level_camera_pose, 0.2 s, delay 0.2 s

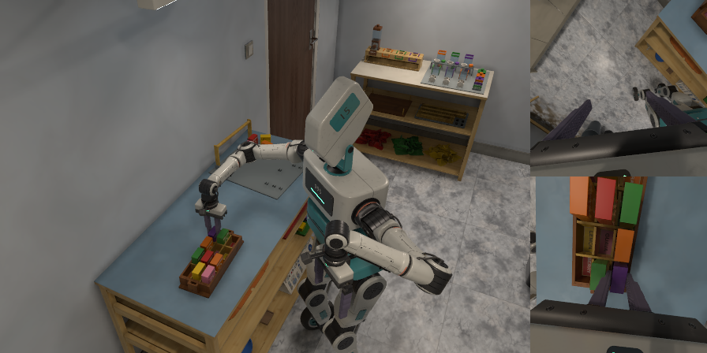R -259 1405 1421, 0 100 0, -92 0 39, 33. L 168 1105 841, 0 100 0, -41 0 91, 128. Base. Camera 1481, -1 61 79, 100 2 0
R435851605500600500408500539033 L542776460500600500459500591128 B500500500

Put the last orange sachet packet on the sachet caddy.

R436841608500600501409499541033
